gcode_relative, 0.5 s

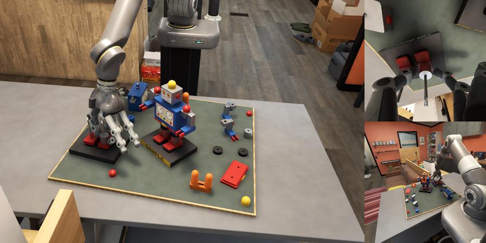R 724 -224 83, 19 -10 -98, 55 83 2, 41, tips 0 -33 176, 30 123 159, 0 31 178, -30 123 158. Base. Camera 1499 43 752, -80 -1 -60, -4 100 5

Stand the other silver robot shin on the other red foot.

G91 G1 X0.1 Y0.0 Z9.9 A0.0 B0.0 C0.0 S41.1
M100 (index) 0.0 1.6 -1.8
M100 (ring) 0.0 1.4 -0.5
